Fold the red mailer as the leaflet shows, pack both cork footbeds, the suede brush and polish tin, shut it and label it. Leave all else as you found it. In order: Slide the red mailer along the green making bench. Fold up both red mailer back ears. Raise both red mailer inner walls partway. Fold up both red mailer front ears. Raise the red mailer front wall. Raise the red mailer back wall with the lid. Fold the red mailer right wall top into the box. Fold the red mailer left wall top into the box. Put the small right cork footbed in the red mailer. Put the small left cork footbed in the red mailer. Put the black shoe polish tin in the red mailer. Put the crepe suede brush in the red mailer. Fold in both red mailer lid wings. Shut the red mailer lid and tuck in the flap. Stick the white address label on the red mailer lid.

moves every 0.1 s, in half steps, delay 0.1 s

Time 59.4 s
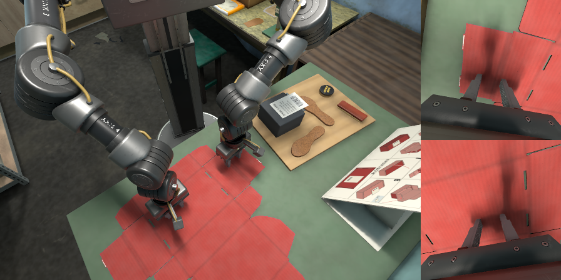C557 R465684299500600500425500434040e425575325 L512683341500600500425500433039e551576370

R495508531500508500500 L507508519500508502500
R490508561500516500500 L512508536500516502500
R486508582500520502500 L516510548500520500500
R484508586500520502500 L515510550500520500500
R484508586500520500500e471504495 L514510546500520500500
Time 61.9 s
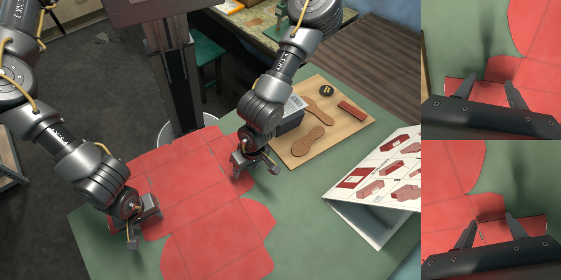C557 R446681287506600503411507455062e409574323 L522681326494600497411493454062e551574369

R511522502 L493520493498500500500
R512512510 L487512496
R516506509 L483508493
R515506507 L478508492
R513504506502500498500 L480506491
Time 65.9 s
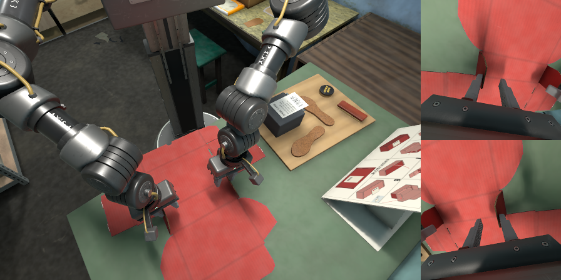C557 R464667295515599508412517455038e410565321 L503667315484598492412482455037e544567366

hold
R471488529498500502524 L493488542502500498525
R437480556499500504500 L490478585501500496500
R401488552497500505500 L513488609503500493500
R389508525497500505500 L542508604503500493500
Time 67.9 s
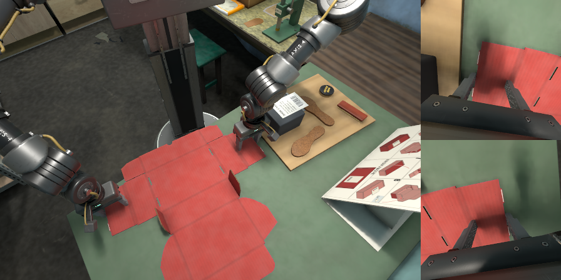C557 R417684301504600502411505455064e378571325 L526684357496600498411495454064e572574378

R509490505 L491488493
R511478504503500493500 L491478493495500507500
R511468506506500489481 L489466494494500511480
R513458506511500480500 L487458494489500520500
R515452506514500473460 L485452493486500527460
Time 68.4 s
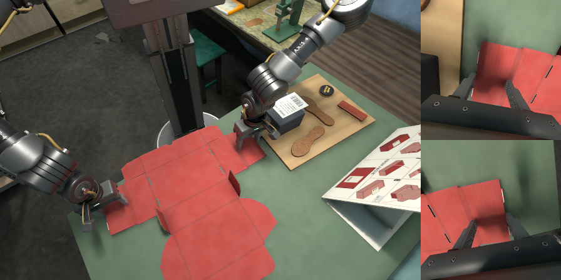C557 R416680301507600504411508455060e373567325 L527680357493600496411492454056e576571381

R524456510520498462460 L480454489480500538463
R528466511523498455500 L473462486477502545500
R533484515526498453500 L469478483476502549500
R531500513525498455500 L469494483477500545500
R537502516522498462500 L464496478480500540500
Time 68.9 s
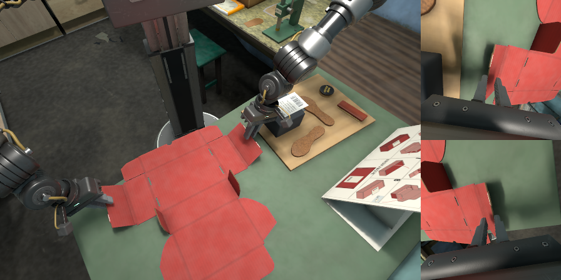C557 R417669302534593517417538458016e363566329 L526669357466592482417462458016e595571397

R544500521517500469500 L455492473485500531500e515530528
R551490524509500484500 L451482472e493508493
R546480522502500498503 L451474472501500504500
R546466522495498509500 L449462472507500491500
R549454524491500516506 L448452470509500482506
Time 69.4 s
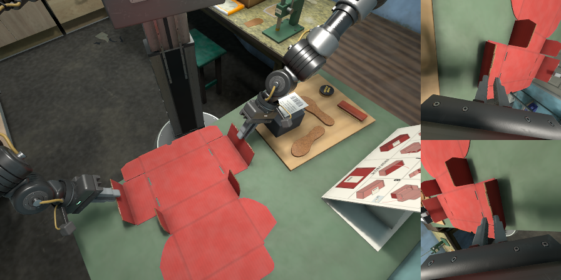C557 R426664306546585524424552462014e361566330 L517664352453585476424448461013e594570395

R556448531487500520500e529452483 L442448471510500478500
R561456536488500522504 L438456470512500478510
R563468534490500522500 L435468466511500480500
R560482530491500520506 L439478466511500482506
R546488522494500513500 L453486474508500486500
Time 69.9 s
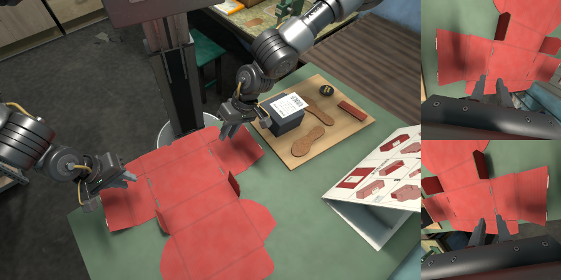C557 R440654313531594516416535458030e372557325 L503654345469594484417465458029e572559376

R525490514495500509532 L476490488504500489532
R489486496493500509500 L512488508504500489500
R462478482492500514500 L540480521506500487500
R444476469493500515500 L558476531507500485500
R442480469494500513500 L558480531508500486500e520458511
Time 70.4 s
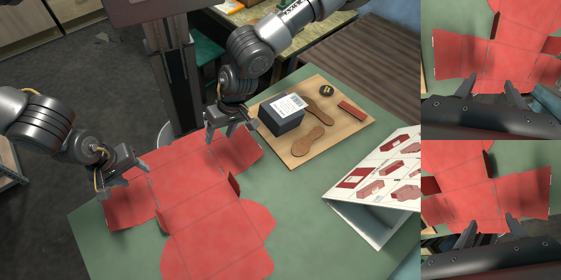C557 R440650313521597510413523456062e374552324 L503650345479597489413477456061e568553374

R457486477495500509500 L543486523
R476494488 L522492512503500495500
hold
hold
hold
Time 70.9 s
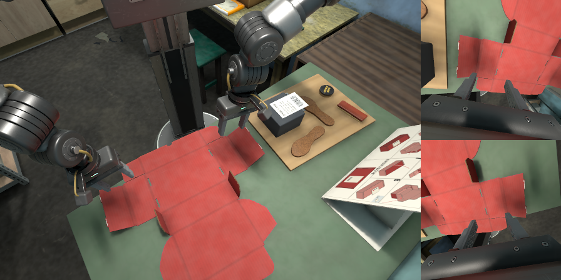C557 R433648309516598508412518456062e372550325 L510648349485598492412483455061e570549375

hold
hold
R478524488502500498508 L525526514499500504508
R453550476503500493500 L547552524495500507500
R436570468505500491500 L565572535496500511500
R442570469506498489500 L560570532494500511500
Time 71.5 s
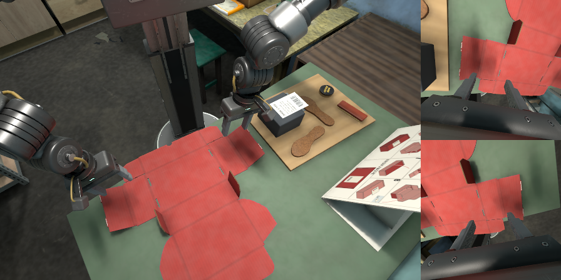C557 R427654306518598509413521456070e368555326 L516654351482598490413479456069e579555380

R449576472506500489500 L552576530494500511500
R460582480504500489500 L538584522493500509500
R486588492504500489500 L514590508494500511500e517570528
R507588503504500489480e522558498 L493588497496498511480e498572514
R522558510504500489500 L478556488494500511500e493554507
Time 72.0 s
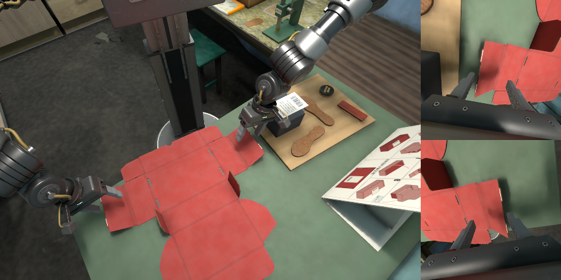C557 R418674302527595514415531456070e367569328 L525674356473595486415469457069e588572390

R527518514506500489460 L473518484492500514460e500532510
R525492514507500485500 L478494488491500516463e511514516
R521488515509500482460 L481488493491500518460
R512492508507500485500 L487492494492500514464
R507496503504500489500 L491496493494500511500
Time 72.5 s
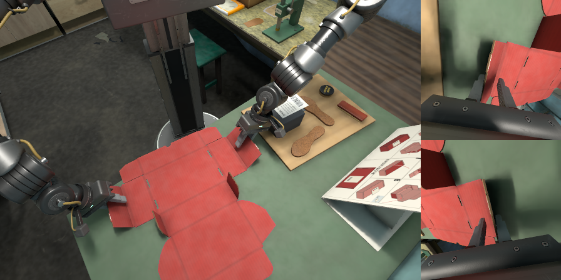C557 R423677305538590520420543459008e367572328 L520677354462590481420457459014e590577393

R502502498503500493500 L498502498
R500504498 L502504502
R500504500
R498500500 L502500502
R500488500 L500488500
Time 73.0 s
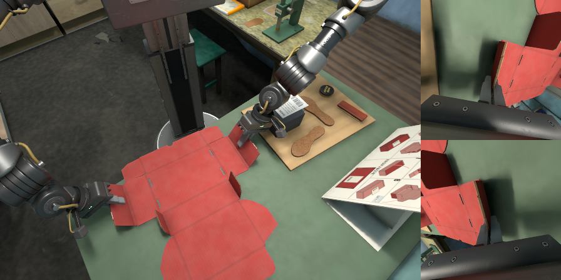C557 R424678304542588522422547460003e367573329 L520678353458588479421453460002e591578395

R502472500498500502500 L498474498
R507456503497500507500 L491458497503500495500
R516446509494500511500 L485448493506500489500
R529442517489500518500 L469440485511500480500
R545440523486500525500 L455438475514500475500e420430414
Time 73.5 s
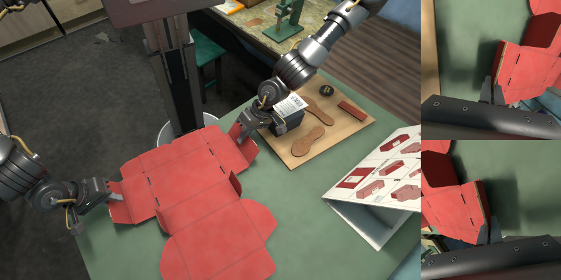C557 R425669305536591519418540459003e365565328 L518670353463591481419459458002e588570389

R556446529485500529500 L442444469517500469500e390426401
R562454532483498533500 L437452466519502466500e363434402
R565466534483498531500 L435464466517502469500e360452417
R562476532485498529500 L438476468516500473500e365466436
R551486528489498520500 L449488476511500480500
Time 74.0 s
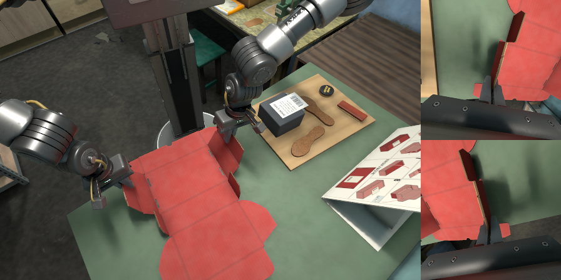C557 R438658312511599506412513455003e383556322 L505658346488599494412487455002e558556369

R538492520494498513527 L462492482506500487528
R520500511497500507500 L478498492
hold
R502500502 L498500498500500500500
hold
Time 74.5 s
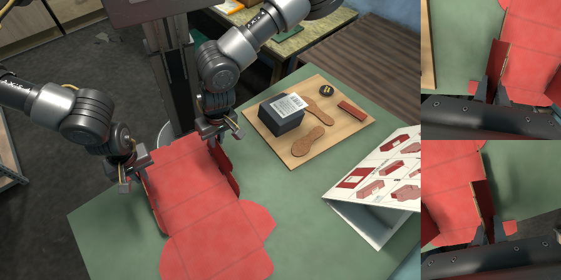C557 R444657315502600501411503455028e392555320 L499657343497600498411496454029e548555366

L500500500
R498498500502500498520 L502498502498500500519
R491492495503500493500 L509492505495500507500
R480484491508500486519 L520484511492500514518
R469474485511500480500 L531474517489500520500
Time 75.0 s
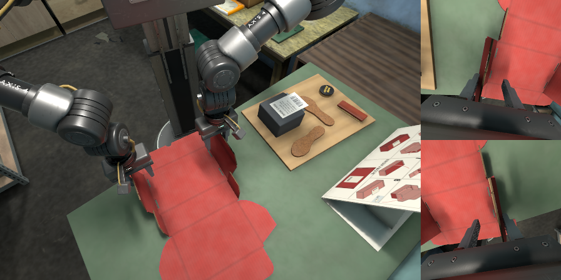C557 R443656314505600503411506455056e387554321 L500656343494600497411494454055e553555368

R462466480511500480500 L538468522489500520500
R457464477506500487500 L545466523
R457468477501500496500 L543468523
R469478483 L531478517
R480490491 L518488509
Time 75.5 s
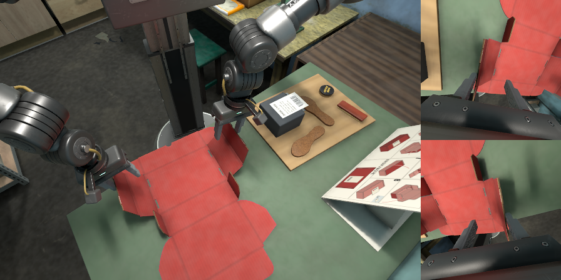C557 R434649310516598508412518455063e372551325 L509649348484598491413482455062e571550375

hold
hold
hold
hold
R484506535499500504500 L478508534502500498500
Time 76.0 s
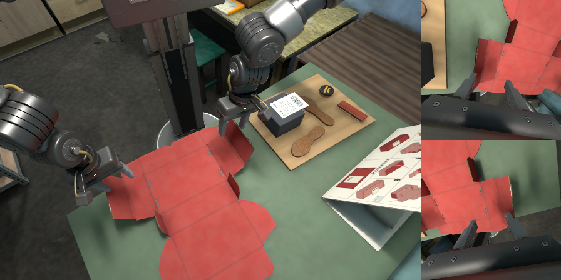C557 R433648309516598508412518455063e372551325 L510648349484598492413482455062e571550375

R466514571497500505500 L455516567503500495500
R452520596497500507500e452506516 L438520590505502493500e448514470
R449524594497500505500e460510515 L440522587503500493500e440516470
R457544578497500507500 L448542576503500493500
R468566560 L462566559503500495500
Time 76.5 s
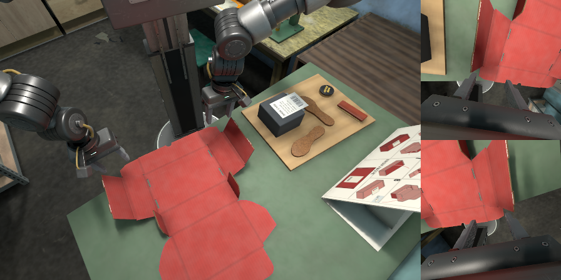C557 R423654328511599505412512455063e363553328 L498654367489599494412487455062e560555370

R483588533499500506500 L481590534505502495500
R492600512497500507500 L496602513503500493500
R498608498497500507500 L505608503503500493500
R500602498497500505500e534564496 L504602501503500495500
R500578502 L500578500
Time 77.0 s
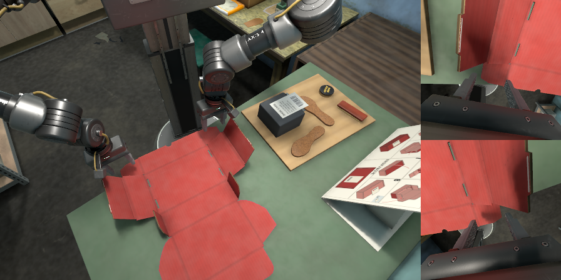C557 R421678332506600504411507455063e368569327 L497678371494600497411493455062e553575370

R505548503 L495548497500500498500
R511522504 L491522493
R513510506 L487510494
R515502507 L485506493
R514502508 L480506489e487500496
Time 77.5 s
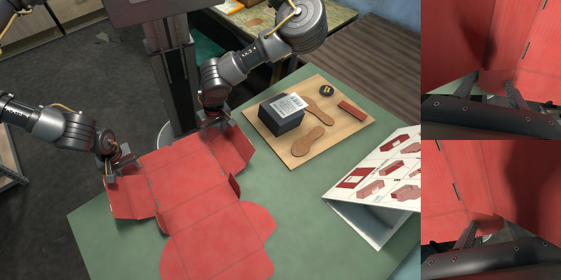C557 R423684333506600503411506455062e372574327 L496684371497600498411496455064e549580370

R509500505 L480504489
L484502491
R504494501 L487496494
R504488501 L489492494
R507480503 L491482493
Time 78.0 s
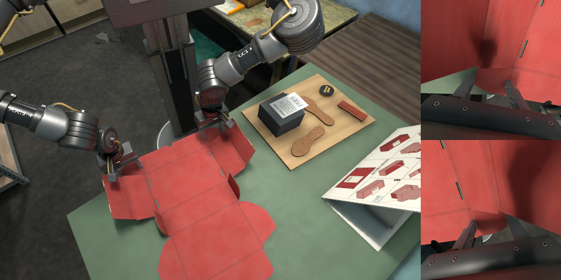C557 R423683333505600502411505455065e373574327 L494684370496600498411496455064e547579369

R509474505 L489472494
R514466508 L487464494
R518462509 L483460493
R526456512503500493500 L476454488497500507500
R533454515507500491500 L467452483494500511500
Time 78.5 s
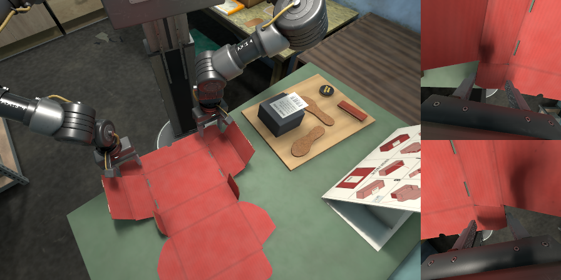C557 R425675334505600502411505455065e373569326 L492676369496600498411495455064e547573368

R542454521509498484500 L457454477491500516500
R549460526511498480485 L451458472489500520485
R554470529510500478500 L446470471490500522500
R549480526511500480476e494496501 L448478470490500522476
R549492526513500480500e494508503 L451492474488500522500
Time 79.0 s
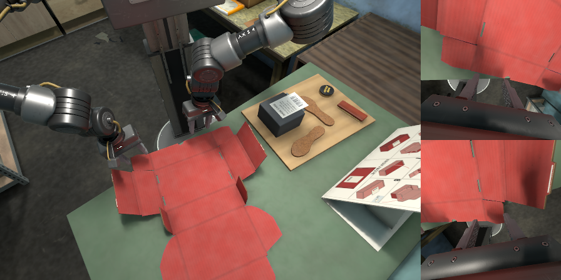C557 R436667340519598509413521456040e371566326 L481667363481598491413479456037e549570368

R549504528512500478500 L453504476488500522500
R551520528512500476500 L453520476488500522500e512540512
R549530524512500476500 L451530474488500524500e509552517
R540542521512500478500 L457540477488500522500e512558520
R531546517509500482500 L467546483489500520500
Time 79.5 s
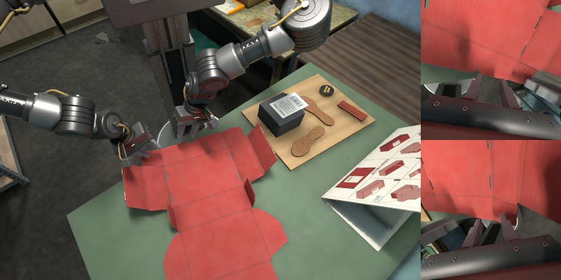C557 R447672346536591519419541458039e370575328 L470672357463591482419459459038e551580371

R522546512506500489500 L480546491
R514538508 L489540496
R507524503 L495524497
R500506500498500500500 L498506500
R491472495492500514500 L509472507506500487500
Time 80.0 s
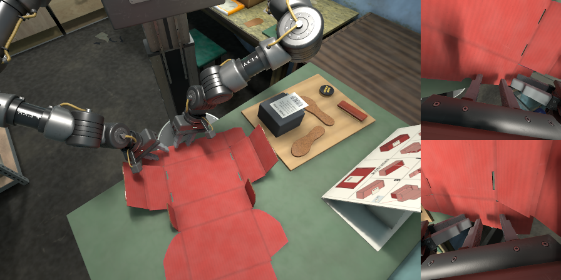C557 R451679347541589521421546459039e371582329 L467679356459589479421454460038e551588374

R476440488486500527500 L523440514514500473500
R455432475480500536500e533420470 L545432523520500464500
R435448466480500538500e532426476 L563448534520500462500
R446468471485500529500 L554468529515500471500
R471484483491500516500 L531482515509500484500
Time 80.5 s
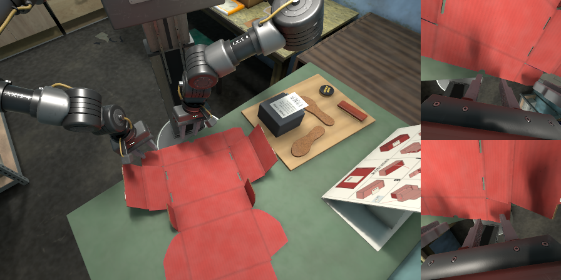C557 R440667342518598509413520455039e377567324 L477667361482598491412480456038e544571367

R489494494 L513494506505498493500
R496498499 L504498501
L500500500500500498500
hold
hold
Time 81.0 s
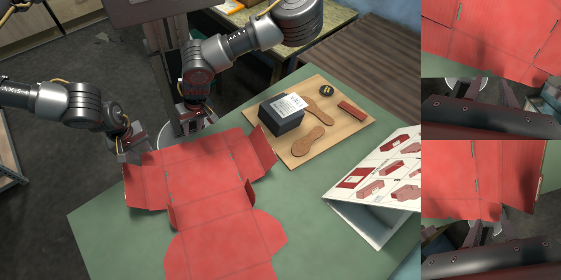C557 R439667341515599507412517455039e377566324 L478667362485599493412483455038e543570366

R505510505500504502530 L538502506500504498530
R508520509499508504500 L577506509501508496500e557486513
R508528511499512506500 L603508511503512495500
R507530507497512507500 L603508511503512495500
R502532502497512507500 L602508513501512496500
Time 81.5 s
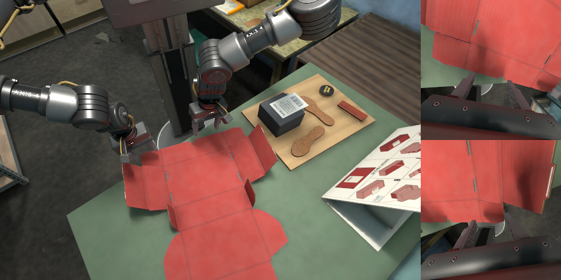C557 R440671343512599506409514461069e382570323 L495668363488599495409486461068e556568370

R498532498497510507500 L599508511501510494500
R495532497499510506500 L593516510503510493500
R496532499499510504500 L589530509503512493500
R496532499499512504500 L564558505503512495500e530526521
R499528496497512505500 L535574500501510496500
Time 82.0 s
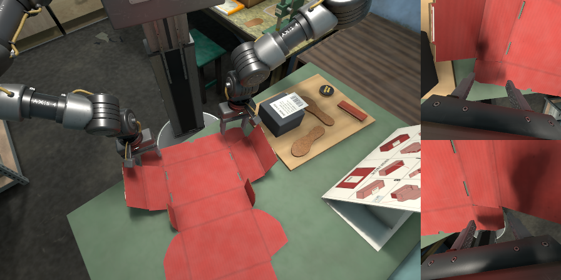C557 R439679343508600503405509469069e385575324 L517674365492600497405491470068e571569377

R510518500498508502500 L501556496
R519504505500502498484 L483520493498502500484
R528490507501500496500 L470492491499500504500
R528484511501500494464 L470484493499500506464
R535476512503500491500 L466476490498500511500
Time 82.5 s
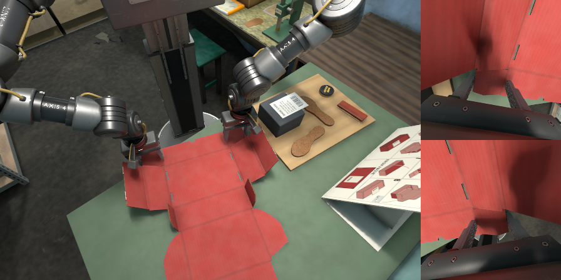C557 R441680343506600502404507472055e388576324 L517680364494600498404493472055e569573376

R547476514506500485460e506488497 L453474486494502515460
R547484514507500483460 L449480486495502517460
R501504494500500500500 L501502494500500500460
R482494487499500504520
hold
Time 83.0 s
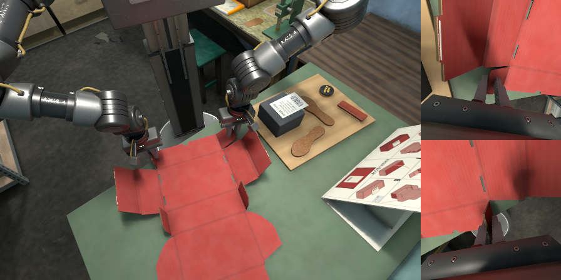C557 R443676342507600502404508472010e389574323 L515675363491600498404491472015e569570376

hold
hold
hold
R502498498502500498500 L502504500502500498510
R510494500501500494500 L491494497500500500500
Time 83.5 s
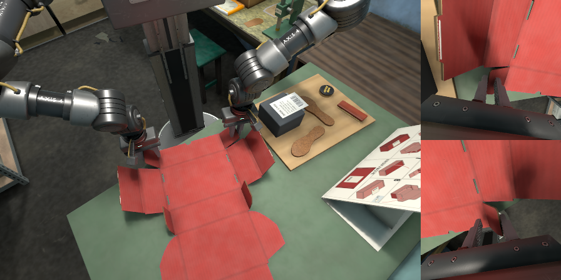C557 R443676343508600503404508472040e389574323 L515675363491600498404490472015e570570376

R516488501503500491475 L481486495498498502497
R516484501502500489500 L470482491497498505500
R510484500502500489461 L465484488497500507474
R506486499503500491500 L466490490497500507500
R502488498503500493500 L472498493497500507500
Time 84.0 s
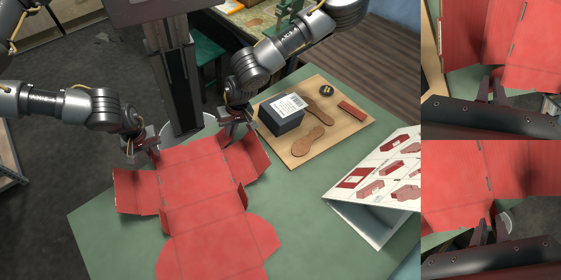C557 R445673343515599504405515472012e384573323 L509672361486599496405486472008e568569375

R502490498
R504496499 L492512501
R498500498501498496500 L489514506502498500500
R487500498501496496500 L477514510502496500500
R473500499503492495500 L458514517502494500500
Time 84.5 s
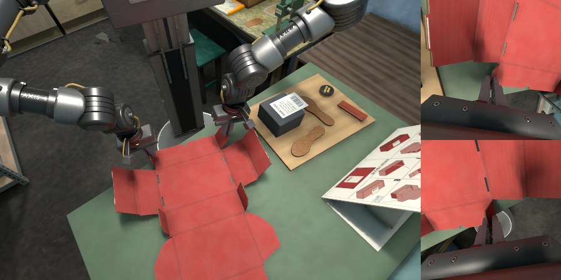C557 R443672342515599504406516470006e381572324 L506670361485599494406483470004e567569375

R465498498503490495500 L443518522502490500500
R457500495503490495500 L439522525502490500500
R458500493502490498500 L447524521504490499500
R472500493 L464524516
hold
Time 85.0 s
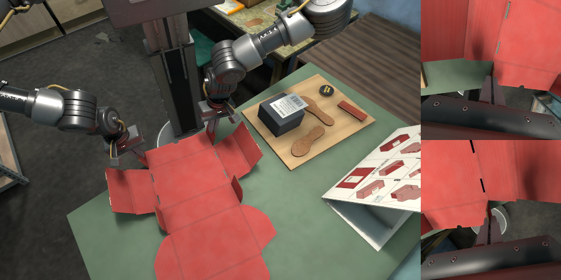C557 R434671341516598506409518463003e372571326 L494669365484598492409483463002e560571372

R502500498
hold
hold
hold
R504498497502500498522 L501516504504500499522e489504498
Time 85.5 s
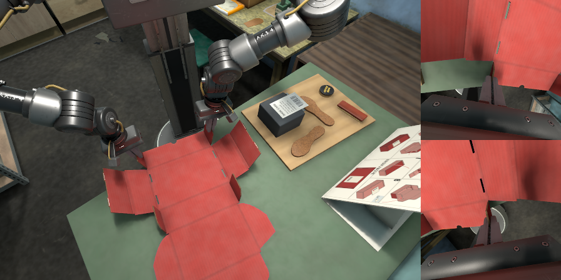C557 R433672341516599506409517463003e371570327 L493669365484598492409483463002e558572371

R506494499502500498536 L499510504504500499536
R517488507503502493500 L487506496501502504500
R531486517506504489500 L471494487496504511500
R551490526509504480500e500508502 L452494478491504520500
R564498528510502476500 L439498474490502524500
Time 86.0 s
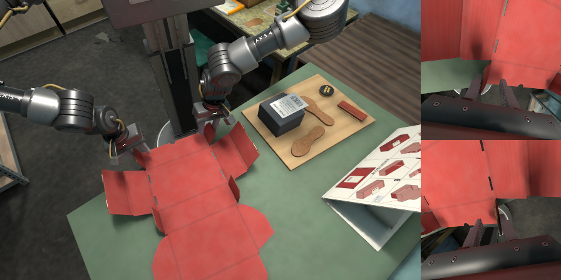C557 R439669344523597509410525465039e370571327 L488670363478597491410476465038e558573371

R566508527510500474500 L436508472490500526500
R559520524510500474500 L441522476490500526500
R546532520510500476500 L452532480490500524500
R535538514509500480500 L465538486491500520500
R524538510506500487500 L478538490494500513500
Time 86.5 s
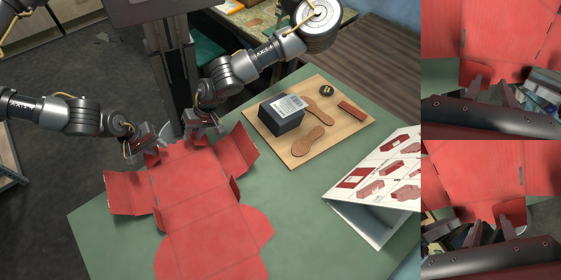C557 R452675349542589517417545468039e370580329 L475675358459590484416456467038e559585375

R515534507 L487534494
R509522505 L491522497
R502506502498500502500 L498508502502500498500
R493478497494500513500 L505480505506500487500
R480450491491500528500 L518452509512500474500e456428457
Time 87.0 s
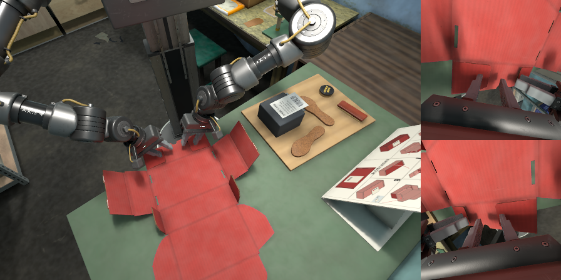C557 R453677350541590517417544467039e372583330 L474678358460590484416457467038e557587376

R458436479484500537500 L542436517516500463500
R439446476482500540500e542424471 L563446526515500459500
R446466479487500529500e529446483 L555466523511500470500
R469482487493500517500 L533482513507500483500
R487494494 L515494506
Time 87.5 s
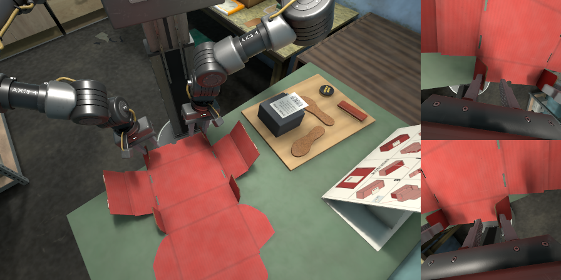C557 R443667345518598507409519464039e379569324 L484667362484598493408482464038e550571368

hold
R498500498
hold
hold
R493478497 L507514507488498488484
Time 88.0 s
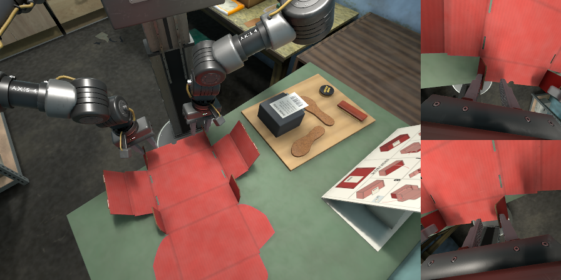C557 R443666345517598507408518464039e380568324 L484667362485599494408484464038e549570368

R489458496500504500534 L515528514476496476500
R500462498502526502500 L516536520466496469500
R513484506503548506500 L516536520466496467500
R526498508503562508500 L519534517466498467500
R530500507504566510500e559498490 L519532515469498471478
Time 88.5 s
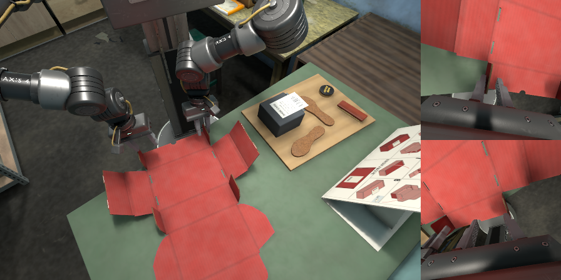C557 R444661345515599504402516489069e382565323 L488675365507595470407496464022e531576366

R532500507504566510500 L514520510476498480500
R530500507504566510500
R530500509503566508500
R528500509503566508500 L504504499504500499500
R528500509503566508500 L505498495519500507500
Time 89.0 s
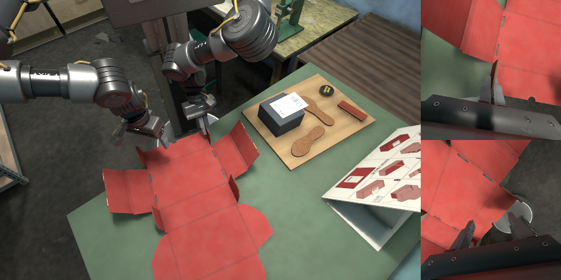C557 R451661347509600500410508544073e396565321 L490677367515591461407500463002e521579367

R528500507503566508500 L508492490537500514500
R530500507503566508500e555498501 L508484486548498520500
R530502509504566510500 L507484485550498522500
R530500509504566510500 L507486483553498523500
R526504510503562508500 L507486481553500523500
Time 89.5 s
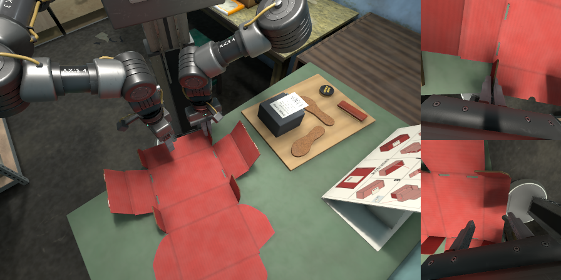C557 R458661349502600500447501585073e410566321 L491674363503600495407501463002e541573367

R515524506501542504500 L507488481553500523500
R506548501 L507492481552500521500
R500564498 L509494480552498521500
R499566496 L509496480552498521500
R500562498 L509500482550500520500
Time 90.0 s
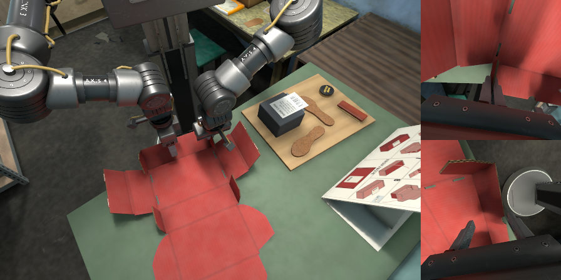C557 R460671349500600500464500593073e413575323 L493671358485592537407500464002e542574367

R502558498e504536510 L507504485548500518500e387522489
R502550500 L502502487532500511500
R500540498 L500502490
R500524498 L500502498502500500500
hold
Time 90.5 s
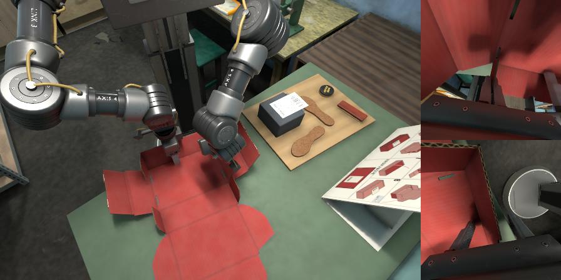C557 R460683349500600500463500593073e413582325 L494671355478579557407500464002e526577366

hold
R500500500 L500502502502500500500
hold
hold
hold
